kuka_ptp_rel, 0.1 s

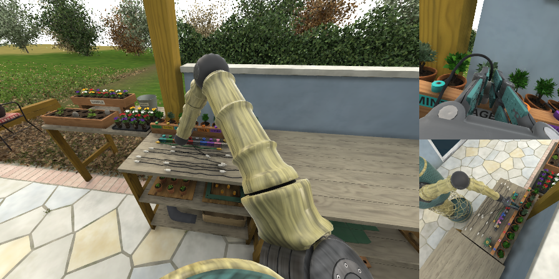R joints 121 14 3 92 35 72 155, 956 -483 132, 72 -69 0, -69 -72 0, 12. Torso joints 570. Base. Head -36 35. Camera 120 -52 616, 66 -48 -57, -59 -81 0

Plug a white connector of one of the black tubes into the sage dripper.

PTP_REL {A1 -0.61, A2 0.05, A3 0.13, A4 -0.29, A5 -0.13, A6 0.21, A7 0.18}
GRIP(0.4)
